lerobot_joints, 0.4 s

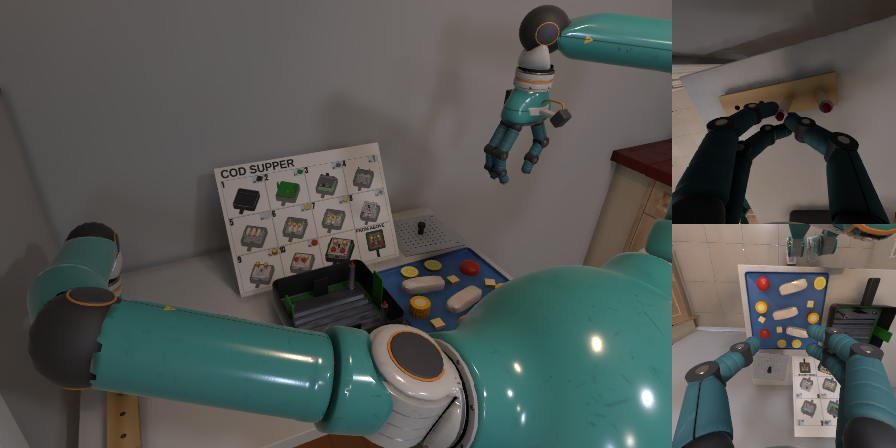R joints 8 147 48 104 -30 95 140, 321 -188 359, 0 0 -100, 0 100 0, 50, tips 0 -34 146, 12 33 147, -12 33 147. L joints 118 94 -113 84 -74 81 -13, 459 526 81, -10 8 -99, 93 -35 -12, 0, tips 0 8 143, 12 -14 146, -12 3 141. Torso joints 438. Base. Camera -214 461 712, 75 -40 -52, -47 -88 0
{"right_j1.pos": 8.4, "right_j2.pos": 146.5, "right_j3.pos": 47.8, "right_j4.pos": 103.5, "right_j5.pos": -30.4, "right_j6.pos": 95.0, "right_j7.pos": 139.5, "right_grip.pos": 40, "right_thumb_x.pos": 0.0, "right_thumb_y.pos": -34.2, "right_thumb_z.pos": 145.7, "right_index_x.pos": 11.5, "right_index_y.pos": 32.8, "right_index_z.pos": 146.8, "right_middle_x.pos": -11.5, "right_middle_y.pos": 32.8, "right_middle_z.pos": 146.8, "left_j1.pos": 118.3, "left_j2.pos": 94.2, "left_j3.pos": -113.3, "left_j4.pos": 84.3, "left_j5.pos": -73.7, "left_j6.pos": 80.8, "left_j7.pos": -12.5, "left_grip.pos": 0, "left_thumb_x.pos": 0.0, "left_thumb_y.pos": 8.2, "left_thumb_z.pos": 143.1, "left_index_x.pos": 11.5, "left_index_y.pos": -13.6, "left_index_z.pos": 146.3, "left_middle_x.pos": -11.5, "left_middle_y.pos": 3.0, "left_middle_z.pos": 141.4, "t1.pos": 438.5, "forward.pos": 0.0, "left.pos": 0.0, "turn_left.pos": 0.0}

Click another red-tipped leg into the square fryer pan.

{"right_j1.pos": 8.8, "right_j2.pos": 146.5, "right_j3.pos": 48.0, "right_j4.pos": 103.2, "right_j5.pos": -30.4, "right_j6.pos": 95.5, "right_j7.pos": 139.6, "right_grip.pos": 40, "right_thumb_x.pos": 0.0, "right_thumb_y.pos": -34.0, "right_thumb_z.pos": 145.7, "right_index_x.pos": 11.5, "right_index_y.pos": 33.2, "right_index_z.pos": 146.9, "right_middle_x.pos": -11.5, "right_middle_y.pos": 33.2, "right_middle_z.pos": 146.9, "left_j1.pos": 129.4, "left_j2.pos": 93.3, "left_j3.pos": -114.9, "left_j4.pos": 85.8, "left_j5.pos": -72.3, "left_j6.pos": 88.8, "left_j7.pos": -9.7, "left_grip.pos": 0, "left_thumb_x.pos": 0.0, "left_thumb_y.pos": -15.0, "left_thumb_z.pos": 129.4, "left_index_x.pos": 11.5, "left_index_y.pos": 13.5, "left_index_z.pos": 133.3, "left_middle_x.pos": -11.5, "left_middle_y.pos": 14.7, "left_middle_z.pos": 134.1, "t1.pos": 436.6, "forward.pos": 0.0, "left.pos": 0.0, "turn_left.pos": 0.0}
